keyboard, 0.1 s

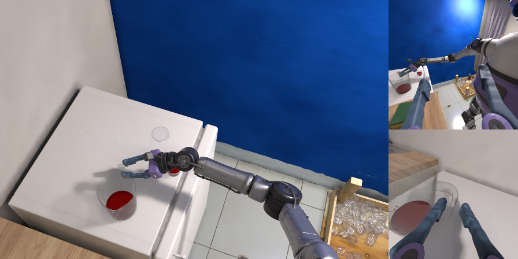R -186 1175 588, -94 34 0, 2 7 100, 30. L -138 920 4, 70 7 71, 69 -29 -66, 100. Camera 1271, 3 84 54, 100 -3 0

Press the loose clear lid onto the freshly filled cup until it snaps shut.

R> d14 r6 w3 e1 l1
